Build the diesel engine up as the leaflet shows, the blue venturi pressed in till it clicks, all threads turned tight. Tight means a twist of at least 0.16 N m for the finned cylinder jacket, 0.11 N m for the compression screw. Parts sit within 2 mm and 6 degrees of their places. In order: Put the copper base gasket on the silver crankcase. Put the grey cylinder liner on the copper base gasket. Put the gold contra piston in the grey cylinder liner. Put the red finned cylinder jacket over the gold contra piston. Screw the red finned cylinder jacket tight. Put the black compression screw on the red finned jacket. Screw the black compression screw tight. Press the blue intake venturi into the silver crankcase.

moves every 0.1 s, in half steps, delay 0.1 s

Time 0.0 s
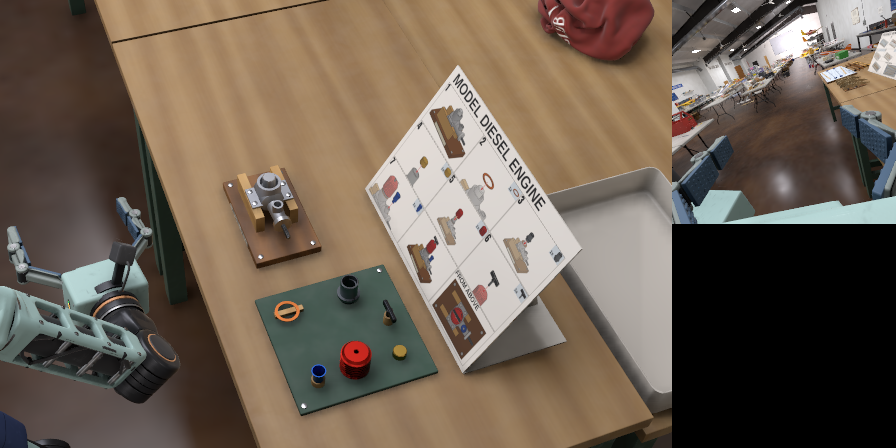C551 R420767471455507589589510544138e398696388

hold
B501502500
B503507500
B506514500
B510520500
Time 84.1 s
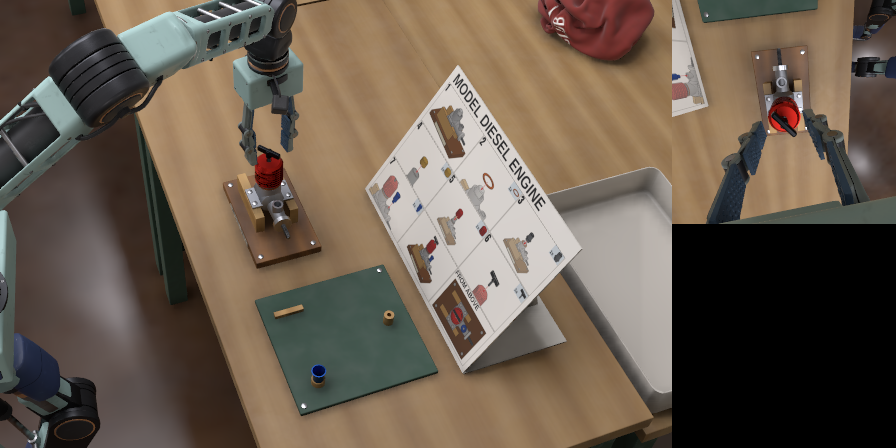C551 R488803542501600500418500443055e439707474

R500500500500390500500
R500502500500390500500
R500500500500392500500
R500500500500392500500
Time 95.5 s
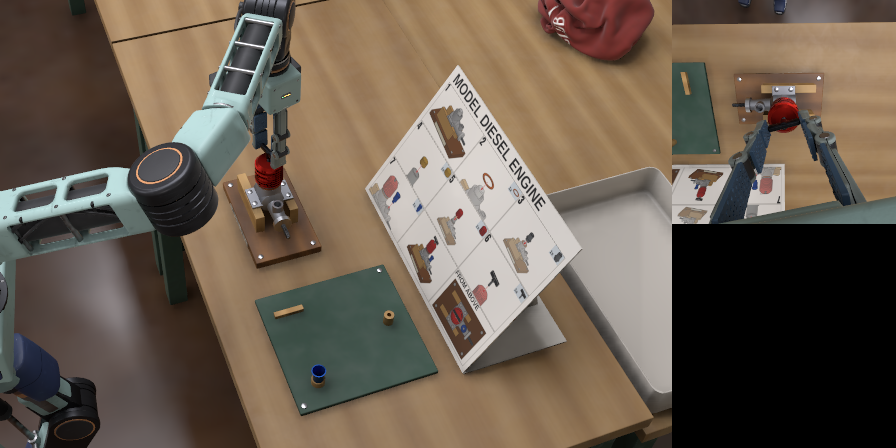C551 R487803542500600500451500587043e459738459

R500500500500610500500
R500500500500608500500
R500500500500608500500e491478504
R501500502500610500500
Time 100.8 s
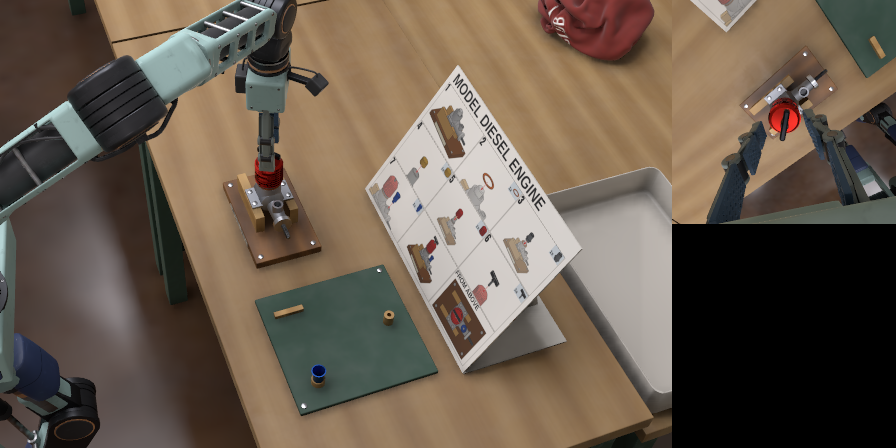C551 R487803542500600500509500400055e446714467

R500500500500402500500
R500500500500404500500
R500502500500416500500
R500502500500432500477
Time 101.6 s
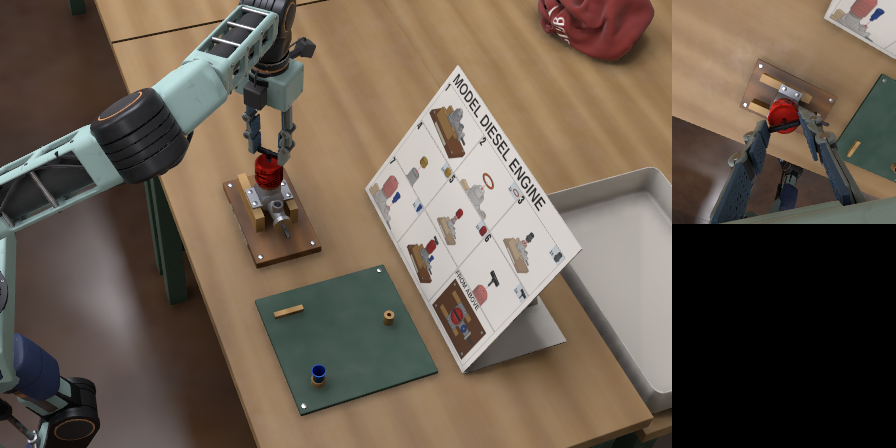C551 R487803542500600500587500451043e450720464

R500500500500520500500
R500500500500540500500
R500500500500548500500
R500500500500548500500e495492505
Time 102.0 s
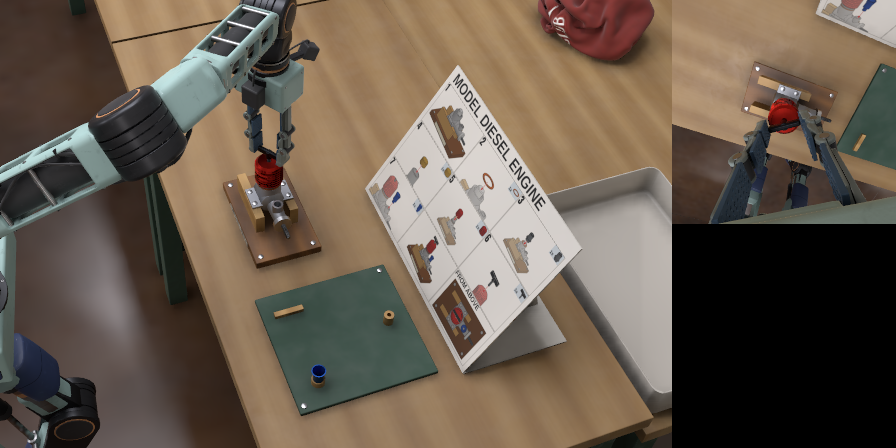C551 R488803542500600500579500438043e449719464

R500500500500548500500
R500500500500548500500
R498500501498548501500
R498500501500544500500
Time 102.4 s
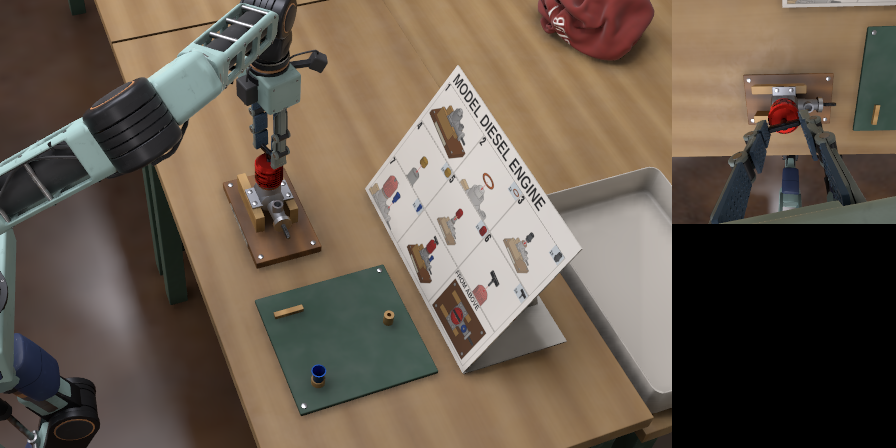C551 R488803542501600500548500412043e447716466

R498500501500528500500
hold
hold
R500500500500502500512
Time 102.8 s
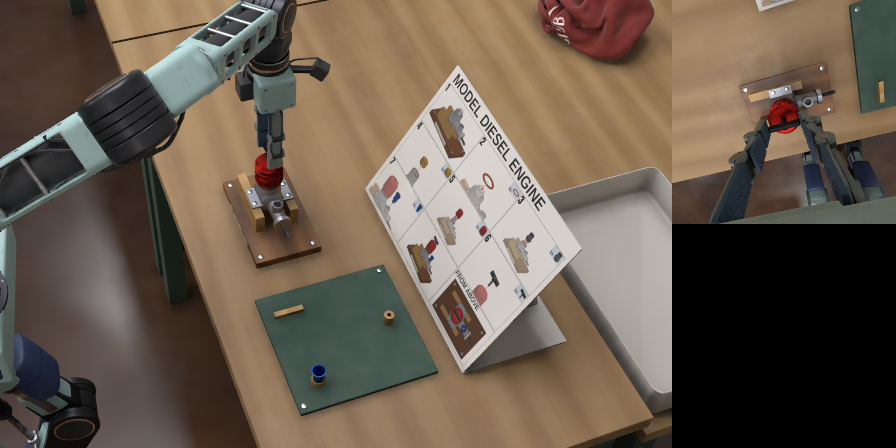C551 R488803541501600500533500406043e447715466

hold
hold
R500500500
hold
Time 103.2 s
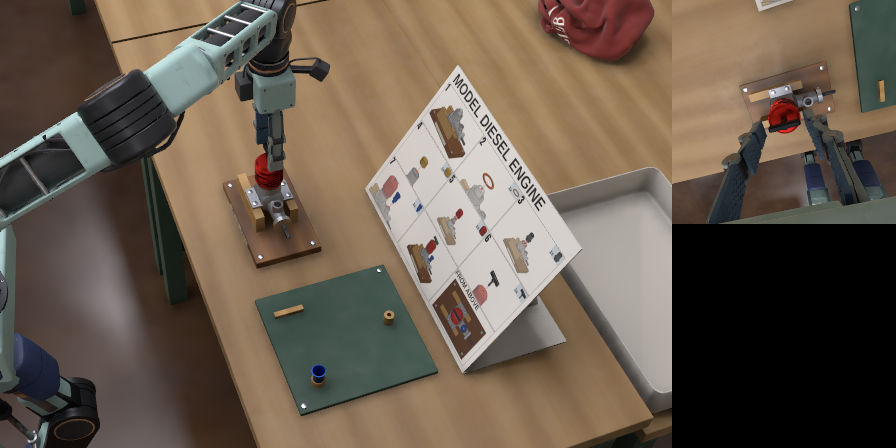C551 R487803542501600500533500405055e447715466

hold
R500488500
R501474496500502500500
R507468471500508500500
R513472441500514500489
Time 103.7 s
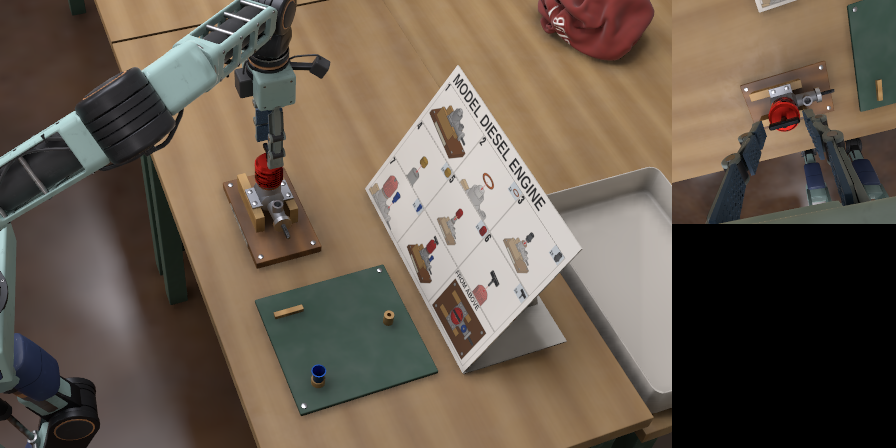C551 R488800541501600500531500405055e445712465

R521486414500520500500
R523502399500526500500
R525516396500526500500
R524522394501526502500e484498440
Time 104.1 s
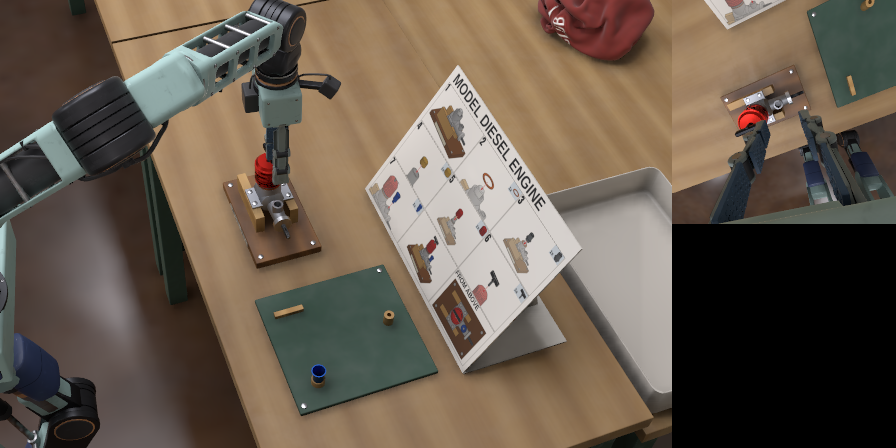C551 R492798522501600500515500401044e440708452

R526526394501526502500e487502441
R525530396498526501500e486502448
R524532401498526501500
R523536399498526501500
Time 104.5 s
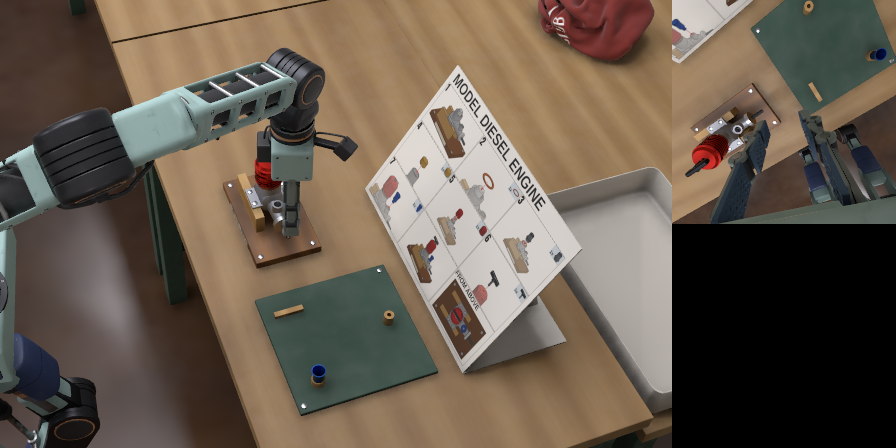C551 R497804499500600500496500400044e437709440

R525538396500526500500
R522538401500526500500
R522542401500524500500
R523544405499524498500
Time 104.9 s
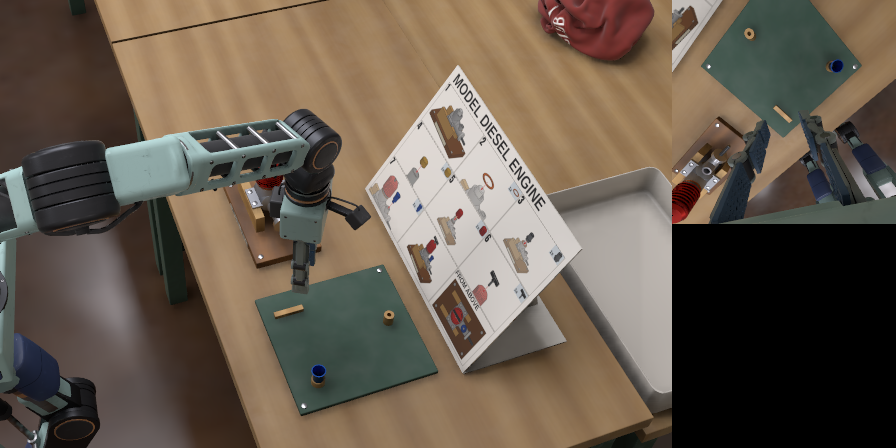C551 R502812478500600500476500403044e435711431

R521546408498524499500
R520546418498520501500
R516544436500516500500
R511540454499512498500
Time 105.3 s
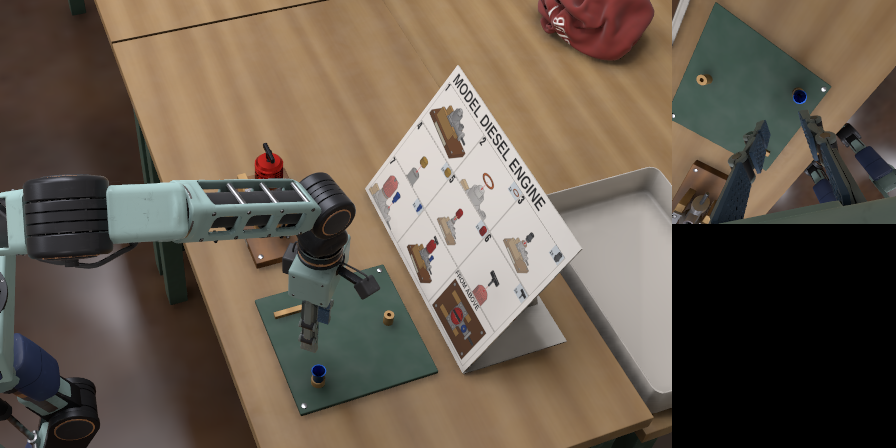C551 R507822459500600500461500408044e436716424

R505528472
R503520487498504501500
R501510498
R500504500500500500500
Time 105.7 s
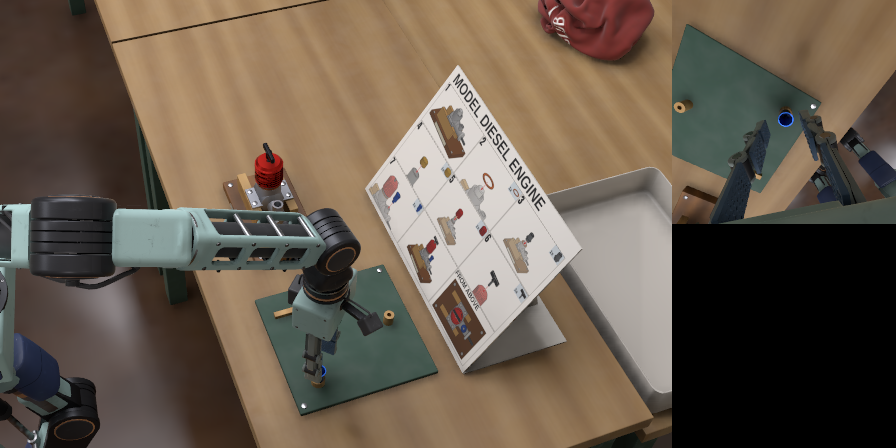C551 R508828453500600500457500410044e436718423

hold
hold
R498510501
R496522499
